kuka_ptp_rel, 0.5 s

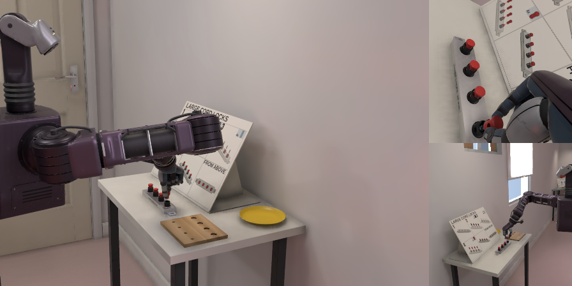R joints 98 25 -111 113 54 -52 68, 475 45 57, 0 0 -100, 81 59 0, 4, tips 13 26 104, 13 48 105, 6 37 58, -9 34 52, -18 33 47. Torso joints 578. Base. Camera -299 -1129 583, 61 75 -25, 78 -63 2

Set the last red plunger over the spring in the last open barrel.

PTP_REL {A1 -0.67, A2 -1.53, A3 0.09, A4 0.67, A5 -3.84, A6 -4.51, A7 4.76}
GRIP(0.0)
